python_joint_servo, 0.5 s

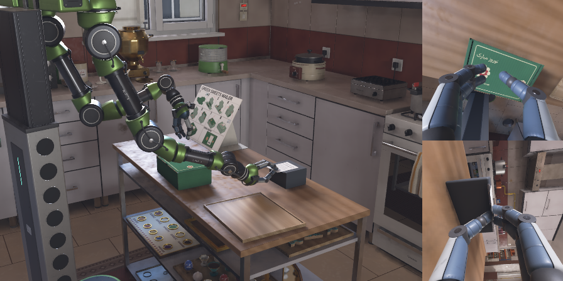R joints 22 15 55 23 -23 -29, 700 -424 876, 99 -17 0, 0 0 100, 0, tips 0 -6 145, 12 6 146, -12 6 147. L joints -27 15 99 33 -85 122, 507 -69 980, 14 -3 -99, 3 -100 4, 22, tips 0 20 146, 12 -19 147, -12 -19 147. Torso joints 699. Base. Camera -699 -1702 1631, 61 73 -32, 77 -64 0
right.servo_j([0.378, 0.266, 0.958, 0.394, -0.402, -0.505])
right.gripper.move(0.000)
right.move_thumb(0.000, -0.006, 0.145)
right.move_index(0.012, 0.006, 0.146)
right.move_middle(-0.012, 0.006, 0.147)
left.servo_j([-0.475, 0.256, 1.725, 0.573, -1.490, 2.132])
left.gripper.move(0.022)
left.move_thumb(0.000, 0.020, 0.146)
left.move_index(0.012, -0.019, 0.147)
left.move_middle(-0.012, -0.019, 0.147)
torso.move(0.699)
base.move(0.000, 0.000, 0.000)

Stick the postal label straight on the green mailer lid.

right.servo_j([0.372, 0.249, 1.121, 0.209, -0.666, -0.317])
right.move_thumb(0.000, 0.014, 0.134)
right.move_index(0.012, -0.007, 0.139)
right.move_middle(-0.012, -0.011, 0.139)
left.servo_j([-0.474, 0.255, 1.727, 0.574, -1.490, 2.132])
left.move_index(0.012, -0.019, 0.146)
left.move_middle(-0.012, -0.018, 0.147)
